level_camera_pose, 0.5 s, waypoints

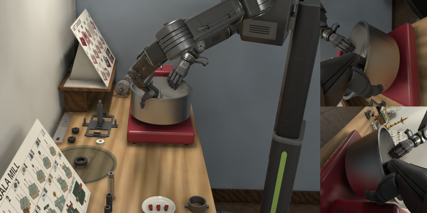R 99 633 1665, -37 93 7, -27 -3 -96, 23, tips 14 23 104, 18 59 105, 3 58 105, -10 59 103, -23 60 91. L -24 629 1433, -29 94 20, -67 -5 -74, 25, tips 13 -21 104, 18 -59 105, 3 -59 105, -10 -61 102, -23 -60 92. Base. Camera 795, 2 40 91, 100 -5 0
R525658666463593507473497404023t500500500i500500500m500500500r500500500l500500500 L494657608471594520433495426025t500500500i500500500m500500500r500500500l500500500 B500500500

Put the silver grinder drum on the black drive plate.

R525638666463593507473497404025t499499501m500499500r500500499l500499500 L494638609471594520433495426024i500501500m501501500r500503500l500501500
